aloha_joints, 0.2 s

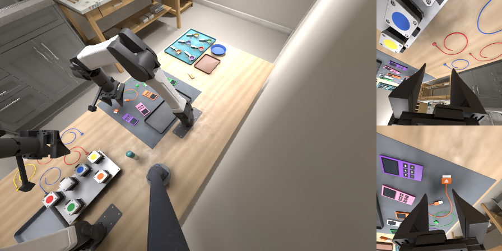R joints 20 29 82 68 94 79, 418 -133 854, 4 -6 -100, 85 52 0, 58. L joints 20 3 104 53 76 -32, 368 166 911, 22 -34 -91, 82 57 -2, 60. Camera -124 -49 1423, 25 -34 -91, -81 -59 0
[0.356, 0.060, 1.808, 0.929, 1.324, -0.560, 0.80, 0.358, 0.511, 1.435, 1.183, 1.642, 1.377, 0.77]

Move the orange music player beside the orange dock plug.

[0.356, 0.060, 1.808, 0.929, 1.324, -0.560, 0.80, 0.312, 0.472, 1.491, 1.170, 1.630, 1.197, 0.77]
